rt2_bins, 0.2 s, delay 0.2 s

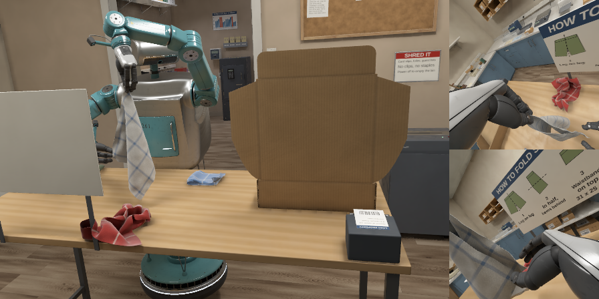R 543 19 185, 4 98 -18, 100 -4 0, 31, tips 15 24 124, 21 69 125, 4 71 125. L 540 112 418, -8 -12 -99, -59 -80 15, 0, tips 14 -40 125, 20 -51 126, 5 -49 125. Base. Camera 1676 759 536, -93 -27 -27, -26 96 -7

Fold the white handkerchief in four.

0 128 128 128 128 128 128 198 128 129 128 128 128 127 128 128 128 128 128 128 128 128 128 255 128 128 128 128 128 128 128 128 128 128 128 128
